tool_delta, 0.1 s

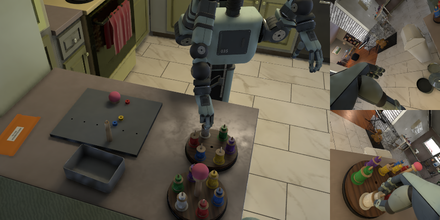R 161 823 867, 0 100 -3, 15 -3 -99, 17, tips 12 23 105, 20 52 106, 5 53 106, -8 35 49. L 513 630 990, 0 100 0, -38 0 92, 81, tips 13 10 103, 18 -89 104, 3 -89 105, -11 -90 102. Base. Camera 910, 0 66 75, 100 0 0

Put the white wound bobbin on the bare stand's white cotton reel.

R500500501500500500501t500499500i500501500m500501500r500500500 L500500500 B500500500
